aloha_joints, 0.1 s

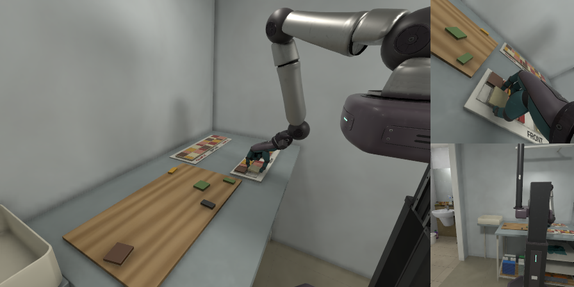R joints 29 77 -15 114 -38 -63 7, 406 -190 834, 16 0 -99, 99 0 16, 27, tips 15 18 124, 15 74 125, 6 45 62, -10 43 56, -22 42 51. Torso joints 860. Base. Camera 211 548 1212, 44 -83 -35, -88 -48 2
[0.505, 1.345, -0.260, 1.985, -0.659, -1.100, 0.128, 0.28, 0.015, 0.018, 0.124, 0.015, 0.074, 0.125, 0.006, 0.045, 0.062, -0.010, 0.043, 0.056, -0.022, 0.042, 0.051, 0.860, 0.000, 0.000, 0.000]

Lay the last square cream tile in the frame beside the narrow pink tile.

[0.506, 1.350, -0.259, 1.981, -0.658, -1.100, 0.128, 0.12, 0.015, 0.024, 0.124, 0.015, 0.068, 0.125, 0.006, 0.045, 0.062, -0.010, 0.043, 0.056, -0.021, 0.041, 0.051, 0.860, 0.000, 0.000, 0.000]
